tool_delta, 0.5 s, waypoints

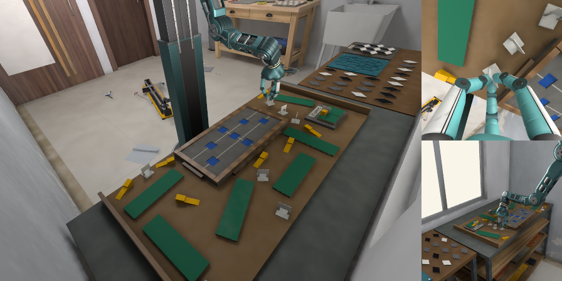R 245 495 895, 0 100 -1, -65 0 -76, 0, tips 0 -8 152, 9 5 153, -6 4 153. Base. Camera 563, -4 64 77, 100 7 0

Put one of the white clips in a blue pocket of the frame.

R480607455497505550499t500505497i490494495m509495495
